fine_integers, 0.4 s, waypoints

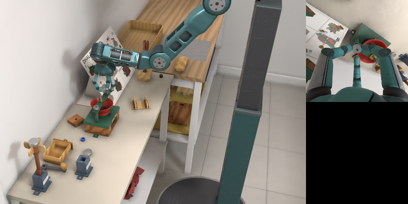R 541 14 172, -1 0 -100, -2 100 0, 31, tips 0 -24 152, 20 12 152, -20 12 152. Base. Camera -31 1494 1229, 18 -79 -58, -97 -25 4
54076,1443,17204,267,-31361,-51,3062,0,-2406,15232,2035,1175,15212,-2016,1164,15187,0,0,0

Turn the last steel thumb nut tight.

53902,1382,16429,12283,-28841,-59,3499,0,-2568,15229,2263,1329,15221,-2239,1273,15196,2,0,1
